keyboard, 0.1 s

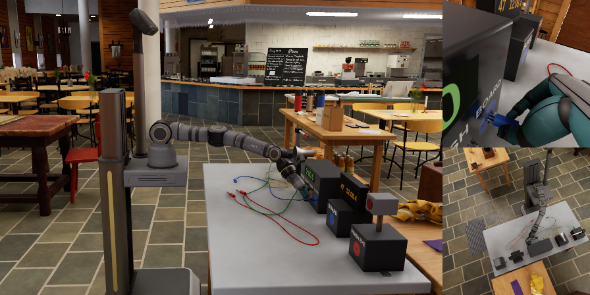R 353 538 1414, 53 85 0, 0 0 -100, 3, tips 14 28 104, 14 49 105, 6 38 53. Base. Camera 588, 0 23 97, 100 -2 0

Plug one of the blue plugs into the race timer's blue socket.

> d1 x3
